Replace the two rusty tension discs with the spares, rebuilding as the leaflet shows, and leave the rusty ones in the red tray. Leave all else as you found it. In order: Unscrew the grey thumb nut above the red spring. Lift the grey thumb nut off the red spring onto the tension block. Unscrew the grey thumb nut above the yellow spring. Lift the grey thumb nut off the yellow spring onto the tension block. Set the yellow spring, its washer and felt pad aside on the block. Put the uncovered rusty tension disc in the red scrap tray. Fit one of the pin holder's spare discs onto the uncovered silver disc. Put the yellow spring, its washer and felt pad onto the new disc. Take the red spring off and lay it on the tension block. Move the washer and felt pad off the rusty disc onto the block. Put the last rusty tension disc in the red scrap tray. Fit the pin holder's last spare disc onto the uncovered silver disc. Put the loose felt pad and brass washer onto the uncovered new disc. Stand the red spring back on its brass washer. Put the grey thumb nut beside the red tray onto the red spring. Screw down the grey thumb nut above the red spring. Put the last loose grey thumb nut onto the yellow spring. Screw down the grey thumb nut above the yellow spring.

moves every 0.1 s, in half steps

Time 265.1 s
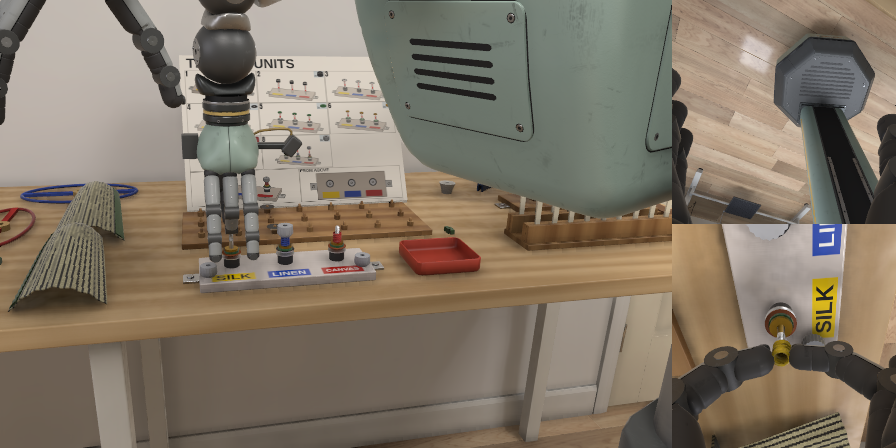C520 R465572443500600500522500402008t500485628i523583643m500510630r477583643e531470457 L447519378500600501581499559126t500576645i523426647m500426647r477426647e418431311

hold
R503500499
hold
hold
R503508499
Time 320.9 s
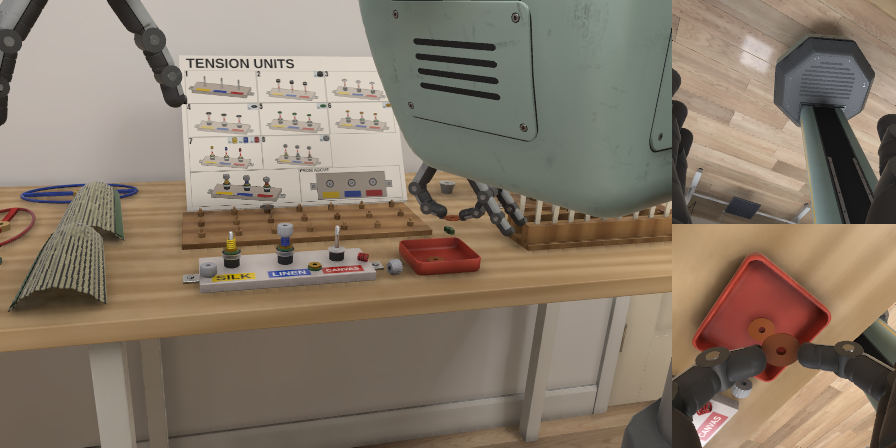C520 R544572459510599493583488445018t500480629i523590639m500516631r477587641e599462475 L447519378500600501581499559126t500576645i523426647m500426647r477426647e418432311

R499506497
hold
hold
hold
hold
R500498500
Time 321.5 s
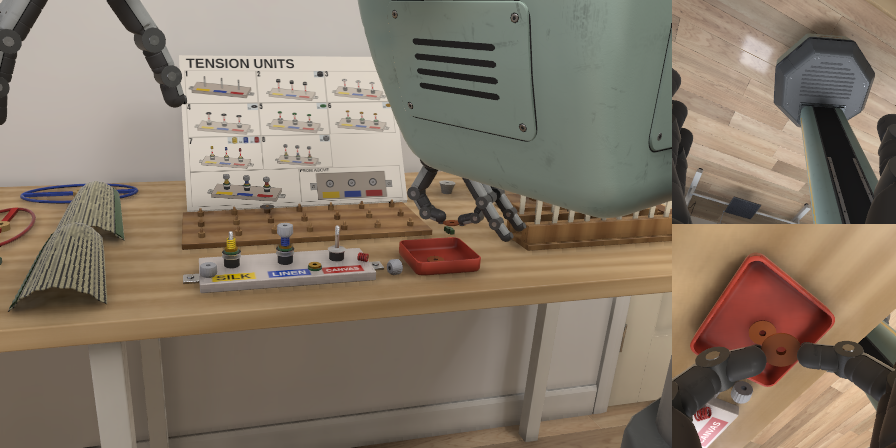C520 R544573458510599493582488445018t500480629i523590639m500516631r477587641e598462475 L447519378500600501581499559126t500576645i523426647m500426647r477426647e418432311

hold
Rt500502500i500501499m500494497r500504497
R501498498
hold
R501502498
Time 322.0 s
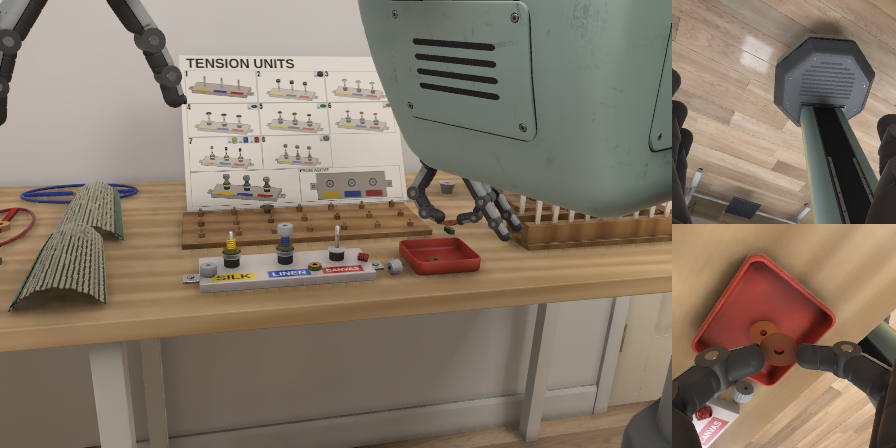C520 R544573459510599493582488445018t500479630i523588641m500515630r477586642e598462475 L447519378500600501581499559126t500576645i523426647m500426647r477426647e418432311

R501518498
R501536498e495538506
R503546499e495546506
R503546499i500503498m500497498r500504497e497544505
R501538498t500501499i500501499m500499499r500502499
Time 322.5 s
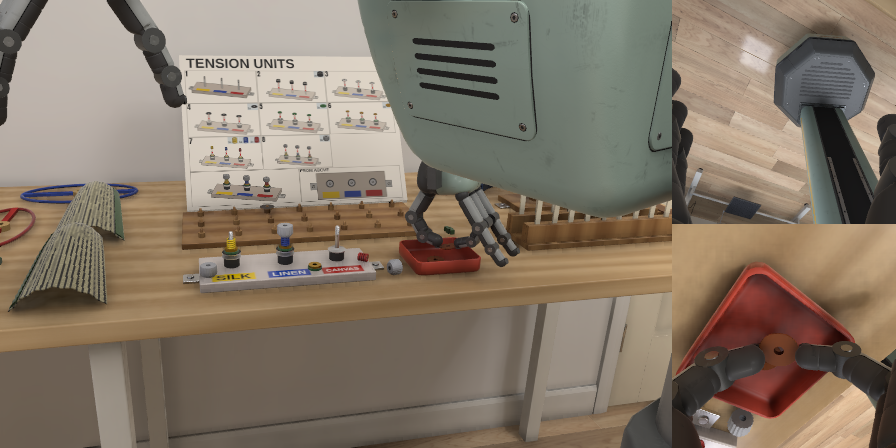C520 R544584459510599493582487445018t500479630i523587641m500515630r477586642e597471477 L447519378500600501581499559126t500576645i523426647m500426647r477426647e418431311

R503526499t500499500i500501500m500501500r500501500
R501510498502500501500
Rt500498500m500501500
R501500498t500498500i500501500m500502500r500499500
Rt500497500i500501499m500504500r500501499
